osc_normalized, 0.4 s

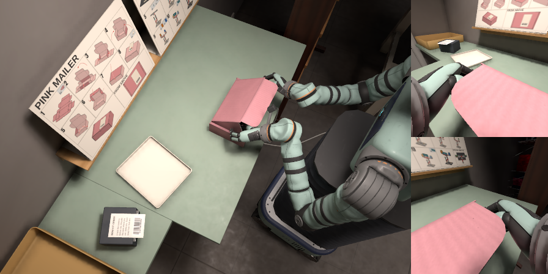R 469 -53 100, 61 39 -69, 54 -84 1, 0, tips 14 36 103, 19 48 105, 4 46 103. L 445 156 98, 67 -26 -70, -36 -93 0, 16, tips 14 -26 104, 18 -55 105, 4 -53 105. Base. Camera 248 636 1178, 23 -33 -92, -81 -59 1

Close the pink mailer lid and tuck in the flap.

[-0.002, 0.000, 0.002, 0.000, 0.000, 0.000, 1.00, 0.000, 0.000, 0.000, 0.000, 0.000, 0.000, 0.000, 0.000, 0.000, -0.278, 0.083, 0.047, 0.000, 0.000, 0.000, 0.29, -0.001, 0.032, -0.001, 0.000, -0.025, 0.000, -0.003, -0.032, -0.002, 0.000, 0.000, 0.000]
